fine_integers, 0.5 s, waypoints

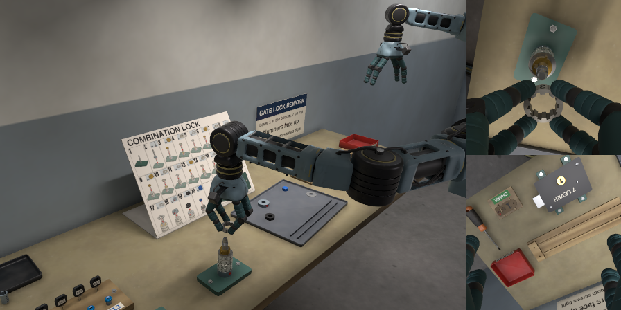R 471 -198 379, 0 0 -100, 45 90 0, 112, tips 19 -66 131, 19 66 131, -19 66 131, -19 -66 131. L 429 605 142, 0 -1 -100, 93 36 0, 12, tips 19 14 129, 19 -15 130, -19 -14 130, -19 14 130. Base. Camera -143 1153 660, 66 -64 -39, -69 -72 2
47121,-19766,37876,-7177,-30569,49,11170,1856,-6586,13115,1857,6571,13121,-1857,6571,13121,-1857,-6572,13121,42909,60459,14172,17715,25899,-132,1248,1911,1392,12947,1857,-1476,12979,-1857,-1380,12992,-1857,1375,12973,0,0,0

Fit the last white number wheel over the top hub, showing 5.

47106,-19773,37878,-7175,-30567,37,11170,1856,-6583,13116,1857,6567,13122,-1857,6567,13122,-1857,-6567,13122,42719,60702,14161,17813,25904,3,0,1875,801,12761,1907,-725,12728,-1857,-132,12528,-1857,326,12582,0,4,0
